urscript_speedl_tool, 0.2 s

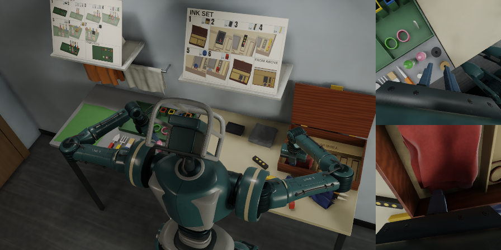R 264 1478 981, -4 100 -8, 92 0 -40, 0. L -354 1331 1115, 25 97 4, 37 -6 -93, 28. Base. Camera 1512, -11 75 65, 99 15 0

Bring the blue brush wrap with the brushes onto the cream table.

speedl(in_tool([-0.004, 0.010, -0.090, 0.00, 0.00, 0.02]), a=5) # right
rq_move(220) # right
speedl(in_tool([0.000, 0.000, 0.000, 0.00, 0.00, 0.00]), a=5) # left
rq_move(189) # left
set_base([0.000, 0.000, 0.00])
